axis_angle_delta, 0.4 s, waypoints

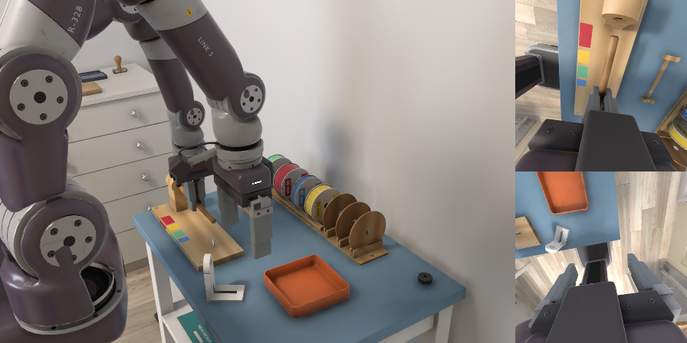R 329 -142 243, 0 0 -100, 0 -100 0, 94. L 398 250 89, 0 0 -100, 100 1 0, 11. Base. Camera 30 -762 681, 42 80 -44, 87 -49 -5

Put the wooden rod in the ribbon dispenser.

right position: 0.0 0.0 0.0
left position: 0.0 1.5 0.1; gripper: 0.0
base: 0.0 0.0 0.0
